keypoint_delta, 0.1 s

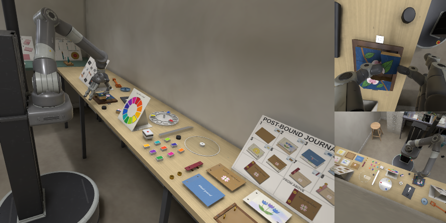R -441 568 1493, -1 100 -2, -72 -2 -69, 35, tips 0 -31 159, 30 97 176, 0 27 161, -30 106 171. Base. Camera 625, 5 40 92, 99 -12 0

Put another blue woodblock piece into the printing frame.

R500501498488500494511501515t500512494i500500500m500481491r500502499 B500500500
